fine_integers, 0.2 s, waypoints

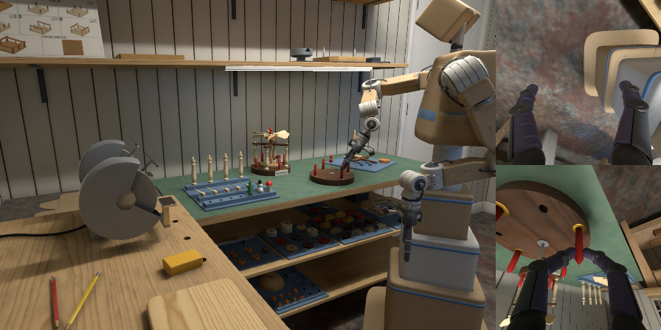R 404 -116 867, 49 11 -87, -18 98 2, 7, tips 0 -11 145, 0 13 146. L 130 291 704, 0 0 -100, 0 -100 0, 126, tips 0 75 146, 0 -74 147. Base. Camera 219 1458 1263, 38 -89 -24, -92 -39 -1
40407,-11647,86670,-2281,26116,952,722,0,-1102,14529,0,1279,14588,13006,29082,70433,-31406,2,37,12610,0,7455,14602,0,-7407,14654,0,0,0

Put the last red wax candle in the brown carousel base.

40373,-11590,86335,-2281,26115,950,0,0,933,13437,0,-1992,12703,13021,29023,70456,-31407,7,20,12610,0,7458,14600,0,-7409,14653,-23,-44,-1
